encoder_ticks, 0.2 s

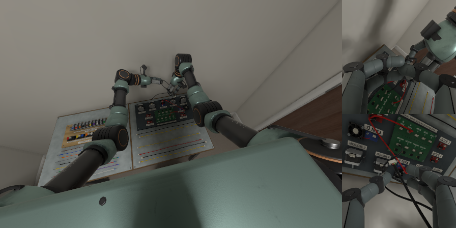R joints 45 -5 56 9 -101 -110, 631 -148 210, -2 21 -98, -41 89 20, 23, tips 0 -21 145, 12 19 146, -12 20 147. L joints 41 -12 55 49 -73 46, 670 -73 291, 23 -85 -47, -77 -45 44, 0, tips 0 8 129, 12 -1 130, -12 0 130. Torso joints 889. Base. Camera 122 -15 812, 49 -11 -86, -22 -98 0
2558,1996,2687,2150,897,800,23,0,-21,145,12,19,146,-12,20,147,2514,1910,2669,2610,1213,2574,0,0,8,129,12,-1,130,-12,0,130,889,0,0,2048

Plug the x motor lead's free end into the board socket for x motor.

2556,1996,2689,2150,897,800,14,0,-16,145,12,16,146,-12,15,147,2514,1910,2668,2611,1213,2574,0,0,-6,119,12,12,121,-12,12,122,889,0,0,2048
